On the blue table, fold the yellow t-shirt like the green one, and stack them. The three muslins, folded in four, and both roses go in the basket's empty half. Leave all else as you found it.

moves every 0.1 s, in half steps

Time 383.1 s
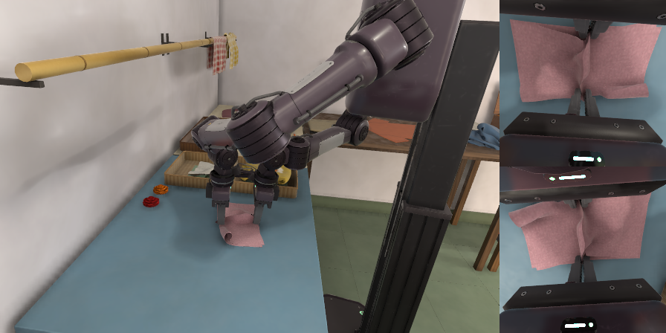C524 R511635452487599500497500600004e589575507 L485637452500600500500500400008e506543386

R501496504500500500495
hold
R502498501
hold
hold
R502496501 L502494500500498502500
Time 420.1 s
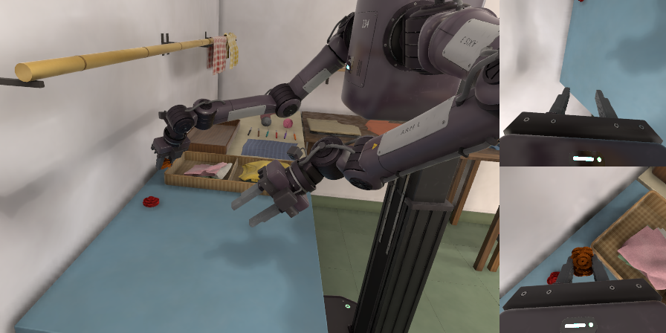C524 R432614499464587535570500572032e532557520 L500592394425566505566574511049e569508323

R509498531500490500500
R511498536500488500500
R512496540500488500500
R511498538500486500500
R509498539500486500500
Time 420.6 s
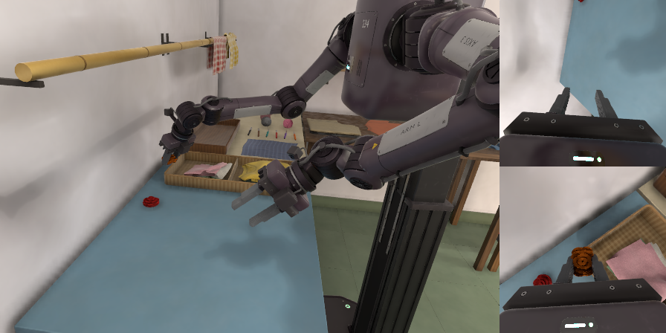C524 R435614509460586531561499580032e539560528 L500592394425566505566574511049e569508323

R509498539498488500500
R511498538498488500500
R511498538500486500500
R509498539500486500500
R511498538500488500500
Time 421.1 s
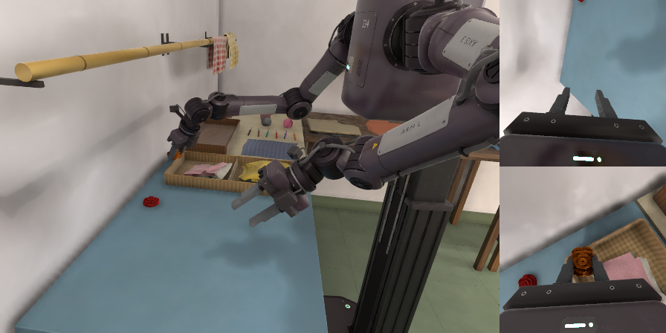C524 R437613519457587525550500587032e545562534 L500592394425566505566574511049e569508323

R511498538500488500500e514498523
R511498538500486500500
R509500539500486500500
R509502537500488500500
R509502539500488500500
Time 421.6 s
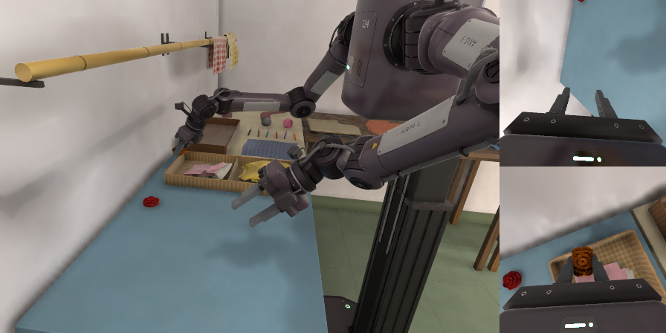C524 R439614530454587520539500592032e550562540 L500592394425566505566574511049e569508323

R511506536500486498500
R511504536500486498500
R511504538500488500500
R511506538500488500500
R509504537500486498500
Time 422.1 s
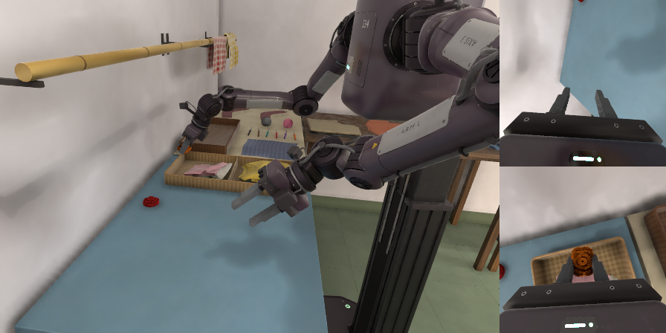C524 R442615540453587514527499596032e554561545 L500592394425566505566574510049e569508323

R509504537498486499500
R508508535498488500500
R507520529500490498500
R503528522500490498500
R500530518500490498500
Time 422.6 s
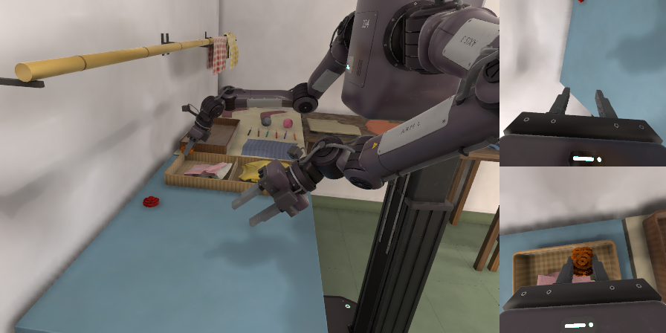C524 R443621548453588507515500599032e555560548 L500592394425566505566574510049e569508323

R502532516500492498500
R500534510
R499536504
R500532500
R500524500
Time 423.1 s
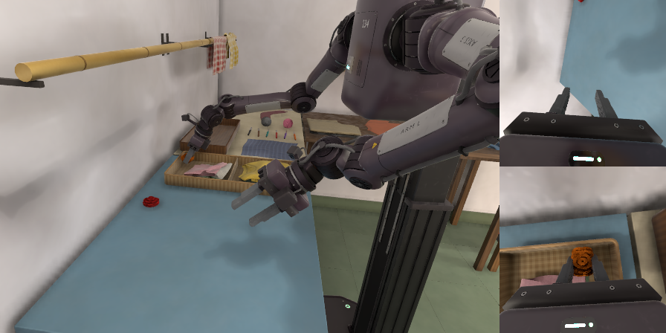C524 R442631550454588506513500599032e553559548 L500592394425566505566574510049e569508323

R500516500
R502510500
R502504500
hold
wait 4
R501498498
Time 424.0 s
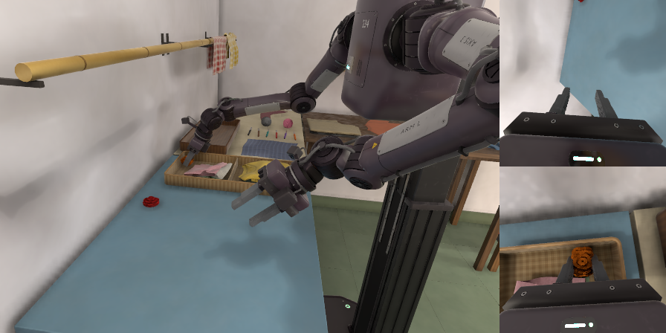C524 R442633550454588506513500599032e552559547 L500592394425566505566574510049e569508323

hold
R501498498
hold
hold
R502500500500500500504
R502502500500500500514
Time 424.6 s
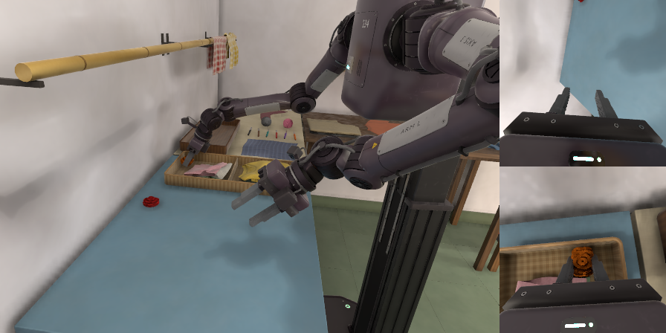C524 R442633549454588506513500599032e552559547 L500592394425566505566574510049e569508323

R502500501
R502496501500500500520
hold
R502500500500500500507
R502500500
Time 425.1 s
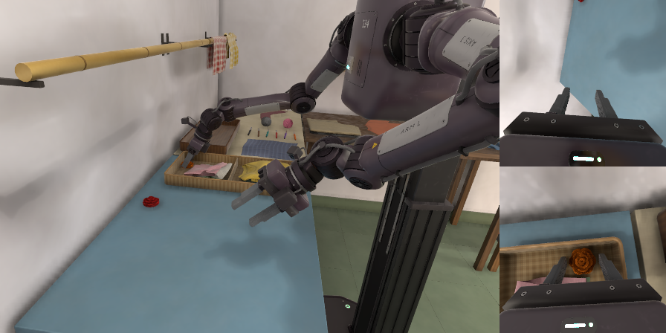C524 R442633550454588506513500599062e552559547 L500592394425566505566574510049e569508323

R502496500
hold
R504496501
R506492499
R508488498
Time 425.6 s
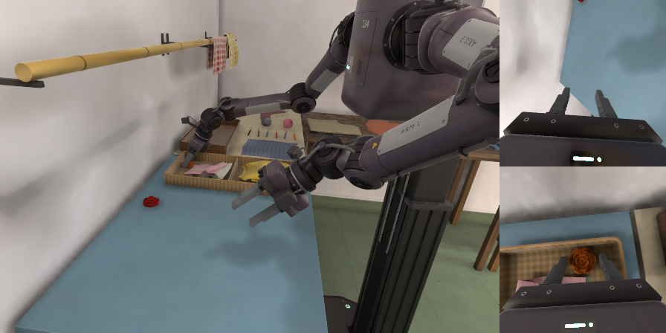C524 R442632549454588506513500599062e552559547 L500592394425566505566574510049e569508323

R510482500
R515476501
R516470498
R518468498
R520466497
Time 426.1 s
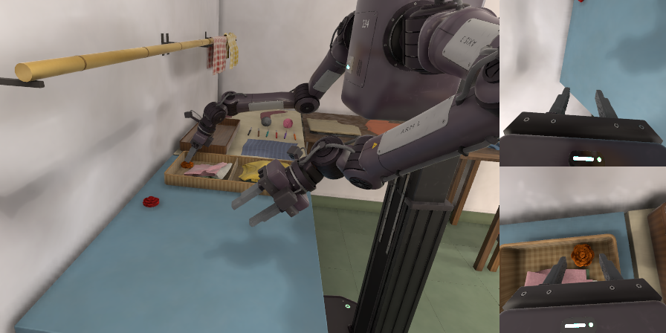C524 R446626549454588506513500599062e557560549 L500592394425566505566574510049e569508323

R520464497
R518468498
R516470498
R514476499e506496509
R510480500
